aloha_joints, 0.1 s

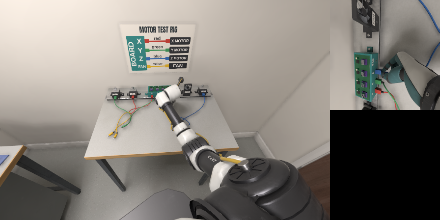R joints 30 19 73 6 -69 149, 632 -434 41, 89 11 -43, -31 -53 -79, 0, tips 14 41 124, 16 56 126, 6 45 63, -10 42 56, -22 42 51. Torso joints 349. Base. Head -34 45. Camera 74 -50 631, 56 -40 -72, -56 -83 2
[0.529, 0.325, 1.268, 0.097, -1.196, 2.599, 0.00, 0.014, 0.041, 0.124, 0.016, 0.056, 0.126, 0.006, 0.045, 0.063, -0.010, 0.042, 0.056, -0.022, 0.042, 0.051, 0.349, 0.000, 0.000, 0.000, -0.598, 0.777]

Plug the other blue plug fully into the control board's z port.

[0.523, 0.324, 1.274, 0.097, -1.184, 2.599, 0.00, 0.015, 0.034, 0.123, 0.015, 0.060, 0.124, 0.006, 0.043, 0.070, -0.010, 0.041, 0.062, -0.021, 0.040, 0.056, 0.349, 0.000, 0.000, 0.000, -0.598, 0.777]
